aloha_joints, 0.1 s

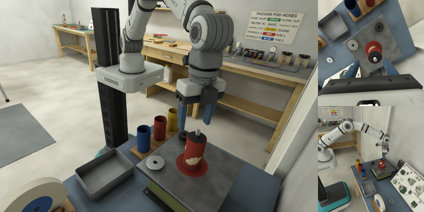R joints 30 47 65 0 67 0, 644 -343 285, 0 0 -100, 51 86 0, 70. Torso joints 582. Base. Camera 791 -710 549, -51 70 -50, 79 61 5
[0.531, 0.826, 1.139, -0.001, 1.171, 0.006, 0.64, 0.582, 0.000, 0.000, 0.000]

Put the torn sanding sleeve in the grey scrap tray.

[0.510, 0.867, 1.138, 0.000, 1.130, 0.009, 0.64, 0.582, 0.000, 0.000, 0.000]
